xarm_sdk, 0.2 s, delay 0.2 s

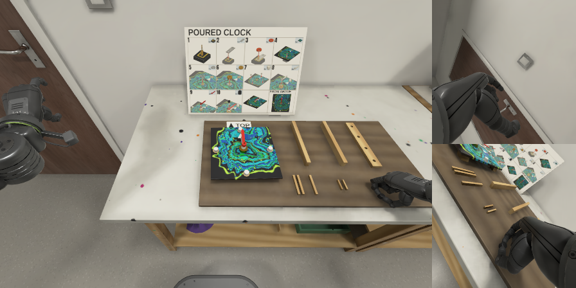R 344 -445 17, 0 0 -100, 94 34 0, 3, tips 14 27 90, 16 48 91, 5 37 54, -8 33 49, -18 34 44. L 506 405 216, 77 28 -57, -54 -19 -82, 45, tips 13 0 102, 13 -79 103, 5 -37 62, -8 -34 55, -18 -33 51. Base. Head 0 50. Camera 128 0 498, 64 0 -77, 0 -100 0
right.set_servo_cartesian([344.3, -445.1, 17.3, 179.7, 0.0, 109.8])
right.set_gripper_position(30)
right.move_thumb(14.2, 27.2, 90.0)
right.move_index(15.6, 48.3, 91.4)
right.move_middle(5.2, 36.9, 54.3)
right.move_ring(-8.0, 33.5, 49.1)
right.move_little(-17.8, 33.7, 43.9)
left.set_servo_cartesian([505.7, 404.8, 216.1, -124.9, -0.1, -70.3])
left.set_gripper_position(476)
left.move_thumb(12.9, 0.1, 101.7)
left.move_index(13.1, -78.7, 103.0)
left.move_middle(5.2, -36.6, 62.2)
left.move_ring(-8.2, -33.9, 55.4)
left.move_little(-18.2, -33.0, 50.6)
base.move(0.0, 0.0, 0.0)
head.move(0.0, 50.0)

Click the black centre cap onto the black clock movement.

right.set_servo_cartesian([356.0, -414.4, 62.6, 179.7, 0.0, 109.8])
right.set_gripper_position(0)
right.move_thumb(14.7, 31.3, 87.8)
right.move_index(15.6, 43.6, 89.1)
right.move_middle(5.2, 37.9, 52.3)
right.move_ring(-8.0, 34.5, 48.1)
right.move_little(-17.6, 34.0, 43.5)
left.set_servo_cartesian([505.4, 404.8, 216.2, -124.9, -0.1, -70.3])
left.set_gripper_position(472)
left.move_thumb(13.5, -0.7, 101.8)
left.move_index(13.2, -78.7, 102.9)
left.move_middle(5.2, -36.4, 62.8)
left.move_ring(-8.3, -33.7, 55.7)
left.move_little(-18.0, -32.7, 50.3)
base.move(0.0, -0.1, 0.0)
